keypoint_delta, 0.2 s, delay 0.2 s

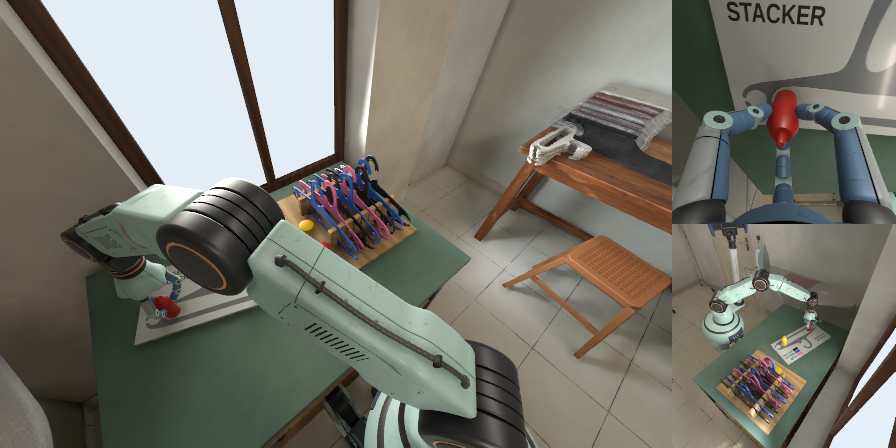R -438 598 257, -5 100 -7, 99 4 -12, 32, tips 0 -24 146, 20 12 146, -22 11 146. Base. Camera 668, 0 75 66, 100 0 0

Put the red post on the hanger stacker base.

R494501500508500468511501533t500496500i503501500m497502500 B500500500
